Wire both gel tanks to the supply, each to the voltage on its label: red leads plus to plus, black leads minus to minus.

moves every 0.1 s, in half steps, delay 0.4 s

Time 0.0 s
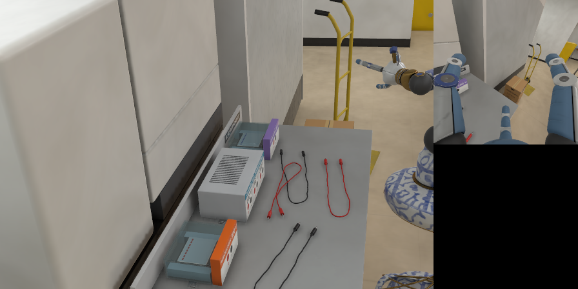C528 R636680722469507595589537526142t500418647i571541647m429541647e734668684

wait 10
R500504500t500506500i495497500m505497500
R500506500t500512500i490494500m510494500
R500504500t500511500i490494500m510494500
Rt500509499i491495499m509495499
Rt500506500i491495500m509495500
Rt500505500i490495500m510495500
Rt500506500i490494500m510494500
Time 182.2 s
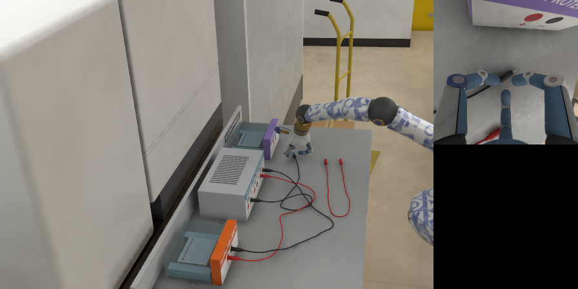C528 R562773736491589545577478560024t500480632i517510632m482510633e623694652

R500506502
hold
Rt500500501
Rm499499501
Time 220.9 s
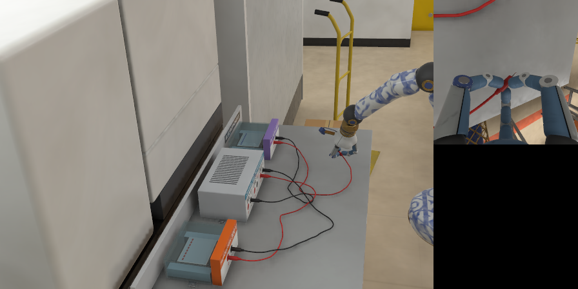C528 R602765713492588547575474561011t500487632i511507631m488507632e656661641

R420488409510464497500
R420494407510464497500
R422502407510464497500
R422508407510464499500t500507495m507491493
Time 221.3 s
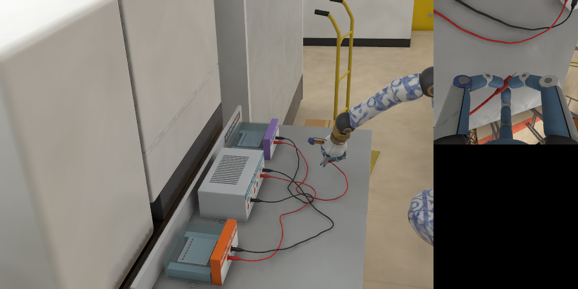C528 R588762697485586549560468573011t500487632i511507631m488507632e656662633

R422512407510464501500m507492493
R424514409510464501500i499499500m508491493e472528472
R424514409510464501500t500508494i498498499m508490492
R424514409510464501500t500509494i497497499m509490491
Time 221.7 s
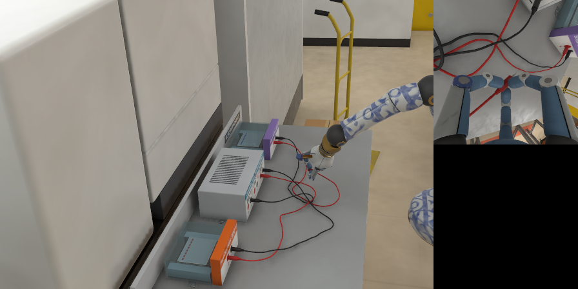C528 R567761674473582550534459585011t500487632i511507631m488507632e652666625

R422514407510462503500
R424514411510462505500t500508494
R423514415510464505500
R424512435508472503500
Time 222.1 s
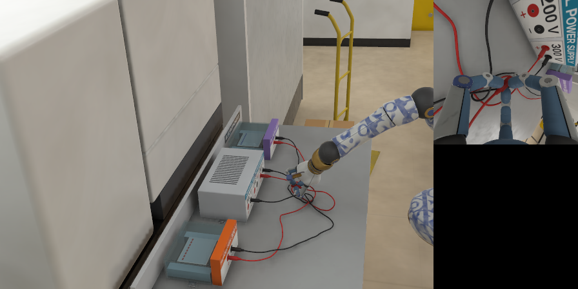C528 R549764654460578548510452587010t500487632i511507631m488507632e645672618

R426510463504480502500i499499500
R439506490
R456504505500496504500
R475502508
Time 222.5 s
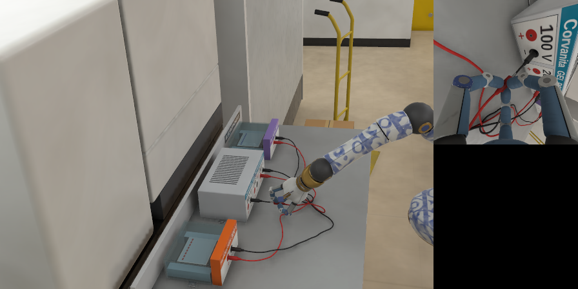C528 R531767634447574542487445582009t500487632i510505630m488507632e638681612

Rt500507495i502501502m507491493
Rt500506496m506493494
R500498502m507492494
R498498502t500507495m507492493
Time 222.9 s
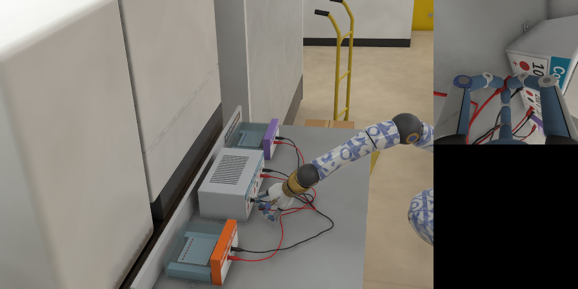C528 R519769632444573539483443581009t500487632i510505630m488507632e630690613

R490496501
R482496503500502502500
R482496503
R486498503
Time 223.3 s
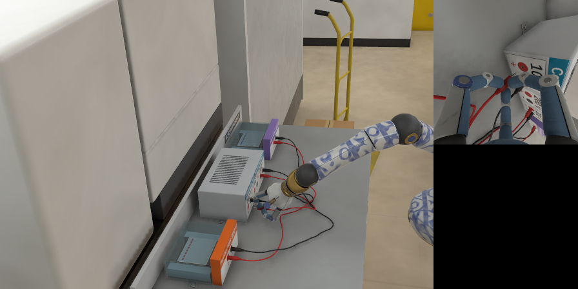C528 R519768632443573539483444581010t500487632i511506631m488507632e629691613

R492500503
R496500504
R496502504
R496502506
